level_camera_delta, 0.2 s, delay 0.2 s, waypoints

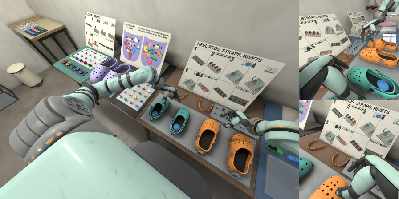R 330 489 194, -46 88 12, 49 13 86, 30, tips 13 10 105, 13 68 105, 5 37 62. L 99 483 297, 16 79 -59, -94 -5 -34, 53, tips 13 5 105, 13 -84 105, 5 -37 62. Base. Camera 594, -4 83 56, 100 5 0

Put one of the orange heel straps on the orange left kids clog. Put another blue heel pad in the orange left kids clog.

R590510520497499474501t500500500i500500500m501499498 L520500540520528496499t500500500i500500500m500500499 B500501500
